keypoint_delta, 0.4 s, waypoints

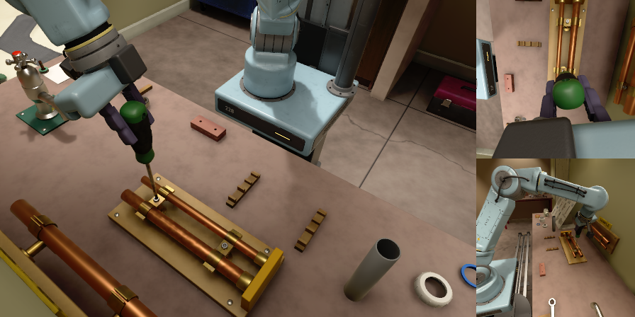R -122 303 339, 39 90 -18, -36 -2 -93, 31. Camera 530, 2 75 66, 100 -3 0

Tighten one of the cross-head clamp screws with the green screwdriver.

R500508498494500494505500515
